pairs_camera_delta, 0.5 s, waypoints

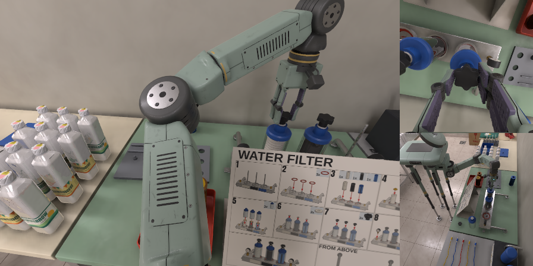R 243 -54 538, 0 79 61, -100 6 -8, 40. Base. Camera 544, 0 -79 -61

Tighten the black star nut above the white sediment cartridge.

rotation rx=-0.1 ry=-0.4 rz=-0.3 grip=+10 | base forward=+0 left=+0 turn_left=+0.0
